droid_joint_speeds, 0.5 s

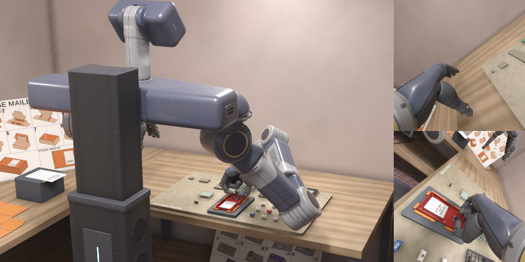R joints 39 45 -63 90 75 -87 -54, 449 -81 29, -1 3 -100, 1 100 3, 8, tips 18 31 107, 18 63 108, 6 43 74, -10 40 66, -22 40 59. L joints 7 25 8 128 9 -101 -9, 467 251 161, 26 0 -97, -97 0 -26, 96, tips 15 12 123, 21 -106 124, 4 -106 125, -13 -107 122, -28 -104 102. Torso joints 520. Base. Camera -1191 -782 760, 86 44 -28, 45 -89 -2

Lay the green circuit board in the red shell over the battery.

[-0.38, 0.38, 0.16, -0.63, 0.18, 0.08, -0.17, 0.64, -0.004, -0.032, 0.009, -0.005, 0.032, 0.008, 0.000, 0.000, 0.000, 0.000, 0.000, 0.000, 0.000, 0.000, 0.000, 0.00, 0.00, 0.00, 0.00, 0.00, 0.00, 0.00, 0.00, 0.000, 0.000, 0.000, 0.000, 0.000, 0.000, 0.000, 0.000, 0.000, 0.000, 0.000, 0.000, 0.000, 0.000, 0.000, 0.000, 0.000, 0.000, 0.000]
